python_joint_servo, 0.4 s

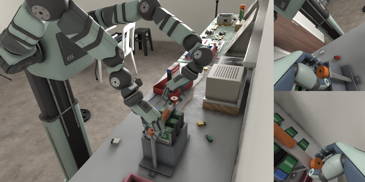R joints 127 4 33 114 40 19 17, 508 -111 186, -1 0 -100, 99 -14 -1, 33, tips 14 17 105, 18 61 106, 3 63 106, -11 56 102. L joints 106 2 18 57 -23 -81 -121, 511 89 185, 0 0 -100, 87 49 0, 34, tips 12 -17 104, 18 -65 106, 3 -62 105, -10 -58 102. Torso joints 817. Base. Camera 758 -570 650, -46 73 -51, 87 48 -11
right.servo_j([2.221, 0.078, 0.572, 1.991, 0.701, 0.323, 0.304])
right.gripper.move(0.033)
right.move_thumb(0.014, 0.017, 0.105)
right.move_index(0.018, 0.061, 0.106)
right.move_middle(0.003, 0.063, 0.106)
right.move_ring(-0.011, 0.056, 0.102)
left.servo_j([1.858, 0.038, 0.314, 0.988, -0.404, -1.406, -2.112])
left.gripper.move(0.034)
left.move_thumb(0.012, -0.017, 0.104)
left.move_index(0.018, -0.065, 0.106)
left.move_middle(0.003, -0.062, 0.105)
left.move_ring(-0.010, -0.058, 0.102)
torso.move(0.817)
base.move(0.000, 0.000, 0.000)

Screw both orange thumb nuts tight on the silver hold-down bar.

right.servo_j([2.220, 0.079, 0.572, 1.990, 0.700, 0.321, 0.301])
right.gripper.move(0.048)
right.move_thumb(0.013, 0.009, 0.105)
right.move_index(0.017, 0.069, 0.105)
right.move_middle(0.003, 0.069, 0.105)
right.move_ring(-0.011, 0.070, 0.102)
left.servo_j([1.857, 0.038, 0.315, 0.987, -0.403, -1.406, -2.111])
left.gripper.move(0.047)
left.move_thumb(0.013, -0.010, 0.104)
left.move_index(0.018, -0.069, 0.106)
left.move_middle(0.004, -0.069, 0.105)
left.move_ring(-0.010, -0.069, 0.102)
